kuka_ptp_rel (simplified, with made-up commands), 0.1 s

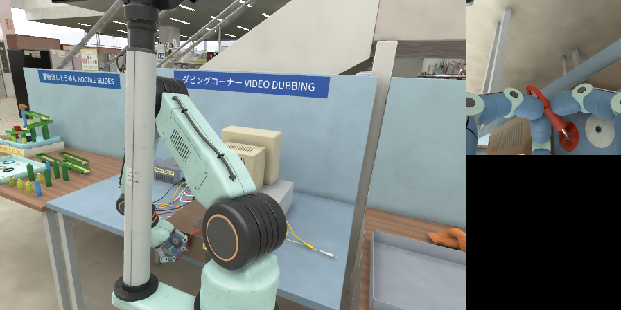R joints -70 48 113 -48 48 108, 206 321 22, 34 -42 -84, 94 17 30, 6, tips 0 -8 131, 13 8 133, -8 2 131. Torso joints 295. Base. Camera -441 -168 622, 87 40 -29, 43 -90 4

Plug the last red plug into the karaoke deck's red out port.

PTP_REL {A1 0.12, A2 -0.02, A3 0.05, A4 -0.09, A5 -0.07, A6 -0.02}
GRIP(0.0)
SET_index({index_x -1.2, index_y -0.3, index_z -0.6})
